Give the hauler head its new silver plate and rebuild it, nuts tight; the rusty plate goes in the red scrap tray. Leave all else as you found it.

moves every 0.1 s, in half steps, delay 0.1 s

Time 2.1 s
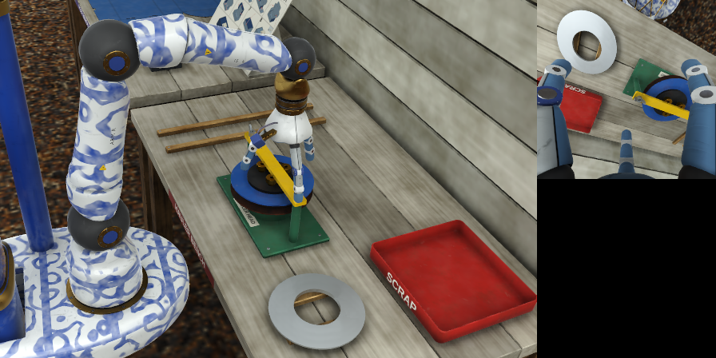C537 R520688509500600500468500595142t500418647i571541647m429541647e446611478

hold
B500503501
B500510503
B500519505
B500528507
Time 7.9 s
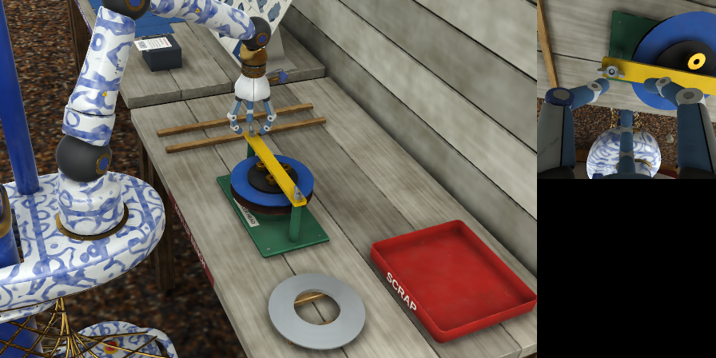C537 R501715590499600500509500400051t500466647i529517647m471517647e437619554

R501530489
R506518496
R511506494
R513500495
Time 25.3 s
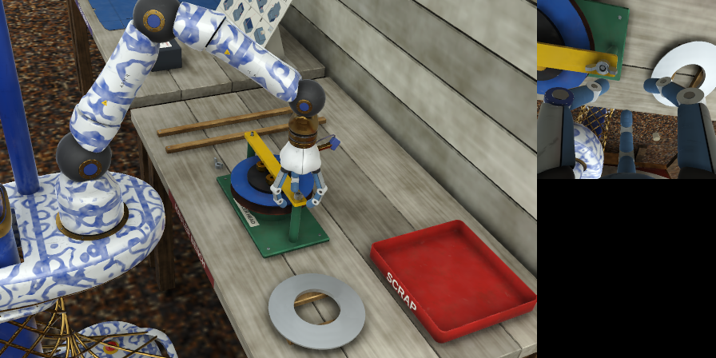C537 R529719525499600500507500400052t500466646i529517647m470517647e456622537

R506518496
R511506494
R513500495
R512498499
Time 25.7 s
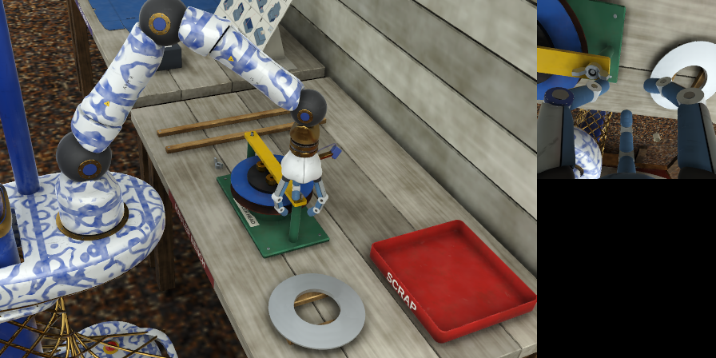C537 R530722524499600500506500400052t500466646i529517647m470517647e458623537

R509500500
R511500501
R513500501
R514500502
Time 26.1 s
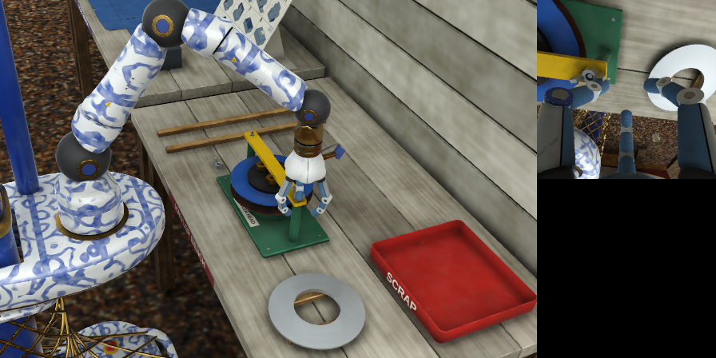C537 R532722524499600500506500400052t500466646i529517647m470517647e460624538

R515500507
R516500512
R516500518
R513500524t500498501
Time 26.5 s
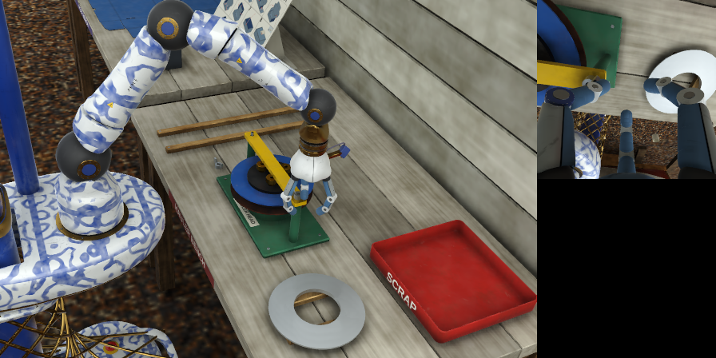C537 R535722525499600500506500400051t500468646i529517647m470517647e462626538

R504500528t500497501
R495500535
R478500534t500496501
R462500524t500495501
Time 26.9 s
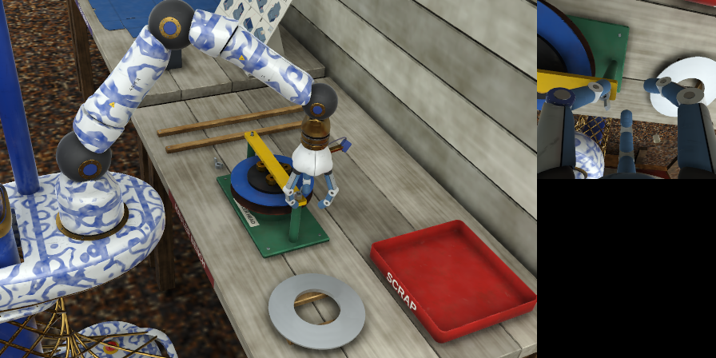C537 R534722532499600500506500400051t500468646i529517647m470517647e461626541

R457498502
R460498482
R475500464
R492498455t500501500
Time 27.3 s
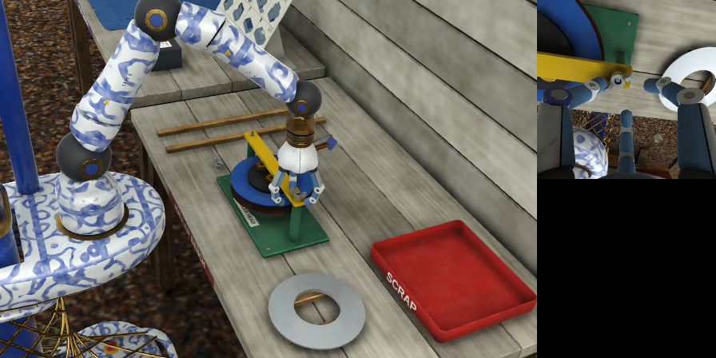C537 R527722530500600500506500400055t500462647i529517647m470517647e455622539

R517498457t500503499
R536500470t500505499
R545500494t500506499
R547500517t500505499
